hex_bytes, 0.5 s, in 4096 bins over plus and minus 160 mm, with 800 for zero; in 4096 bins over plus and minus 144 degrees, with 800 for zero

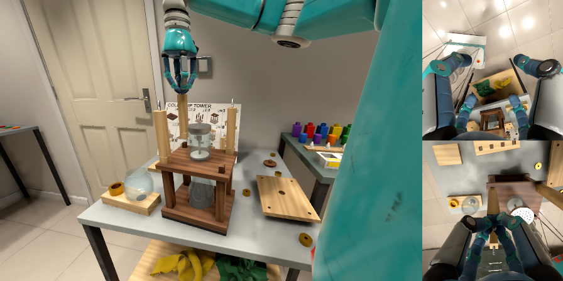R -79 -1 400, -1 100 0, 43 0 -90, 0, tips 0 -4 121, 6 0 122, 0 8 122, -6 0 122. L -382 -43 -189, 0 100 0, -98 0 -18, 77, tips 0 45 123, 45 0 123, 0 -46 123, -46 0 123. Base. Head -50 20. Camera 335, 0 34 94, 100 0 0

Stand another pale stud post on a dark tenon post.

7FC8028327FC7FF7DBFFF800800800800800800800800800800800800800800800800800800622800800800800800800800800800800800800800800800800800
